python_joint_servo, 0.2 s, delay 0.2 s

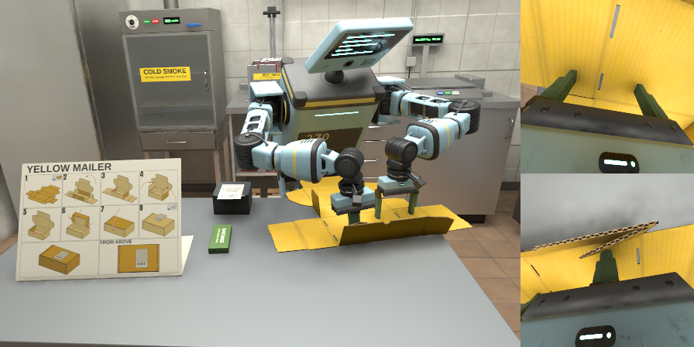R joints 110 25 -81 81 -100 85 -124, 598 -105 27, 7 11 -99, -2 -99 -11, 0. L joints 121 23 -100 98 -92 80 -106, 502 72 15, 1 0 -100, -1 -100 0, 104. Torso joints 349. Base. Camera 1451 -527 583, -91 16 -37, 19 98 -4
right.servo_j([1.925, 0.428, -1.420, 1.407, -1.748, 1.481, -2.159])
right.gripper.move(0.000)
left.servo_j([2.113, 0.405, -1.741, 1.703, -1.602, 1.399, -1.851])
left.gripper.move(0.104)
torso.move(0.349)
base.move(0.000, 0.000, 0.000)

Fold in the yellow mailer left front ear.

right.servo_j([2.029, 0.502, -1.388, 1.538, -1.668, 1.648, -2.100])
left.servo_j([2.095, 0.405, -1.752, 1.696, -1.618, 1.378, -1.846])
